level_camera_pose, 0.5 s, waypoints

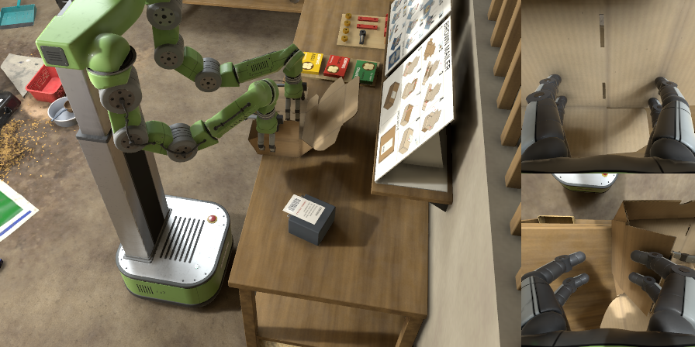R -18 1367 1325, 6 98 17, 15 -18 97, 60, tips 18 -38 139, 18 38 138, -18 39 139, -18 -38 139. L 82 1471 1581, 7 100 -2, 18 0 98, 126, tips 18 75 146, 18 -76 146, -18 -74 147, -18 74 146. Base. Camera 2286, -3 76 65, 100 4 0
R495842581506598517515482597060t500500500i500500500m500500500r500500500 L520868645507600498518500598126t500500500i500500500m500500500r500500500 B500500500

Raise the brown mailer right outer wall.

R497843577506598517514482597060m500499500 L520871645507600498520500598119t499499501i500509503
